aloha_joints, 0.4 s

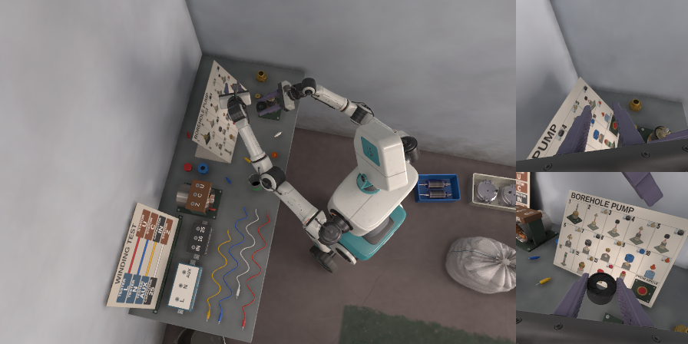R joints 58 13 -31 79 -123 69 -18, 678 -5 185, 52 65 -55, 78 -62 0, 52. L joints 91 2 -34 32 -125 66 -17, 795 50 318, 66 -47 -59, -58 -82 0, 41. Torso joints 299. Base. Camera 51 539 1912, 23 -17 -96, -71 -70 -4
[1.595, 0.034, -0.597, 0.556, -2.184, 1.144, -0.302, 0.32, 1.006, 0.226, -0.534, 1.371, -2.145, 1.203, -0.305, 0.41, 0.299, 0.000, 0.000, 0.000]

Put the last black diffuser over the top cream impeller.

[1.593, 0.035, -0.598, 0.559, -2.185, 1.143, -0.301, 0.32, 1.017, 0.305, -0.476, 1.400, -2.163, 1.233, -0.250, 0.38, 0.300, 0.000, 0.000, 0.000]
